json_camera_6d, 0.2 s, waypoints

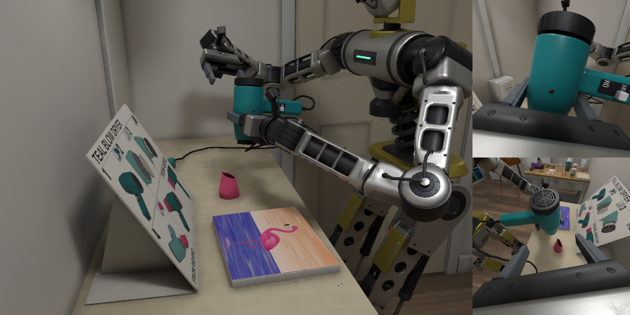R -22 -215 1155, 26 73 -63, -89 -7 -46, 92. L 23 -107 1060, -47 -30 83, 87 1 50, 77. Base. Camera 1248, -4 -95 -32
{"right": {"position": [-0.022, -0.215, 1.155], "rotation": [0.382, -0.675, -0.631, -0.886, -0.072, -0.459], "gripper": 0.092}, "left": {"position": [0.023, -0.107, 1.060], "rotation": [0.158, -0.953, -0.260, 0.867, 0.008, 0.497], "gripper": 0.077}, "base": [0.000, 0.000, 0.000]}

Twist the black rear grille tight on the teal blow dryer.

{"right": {"position": [-0.022, -0.205, 1.163], "rotation": [0.881, -0.429, -0.196, -0.366, -0.357, -0.859], "gripper": 0.092}, "left": {"position": [0.002, -0.075, 1.105], "rotation": [-0.001, -0.997, -0.083, 0.978, -0.018, 0.207], "gripper": 0.067}, "base": [0.000, 0.000, 0.000]}
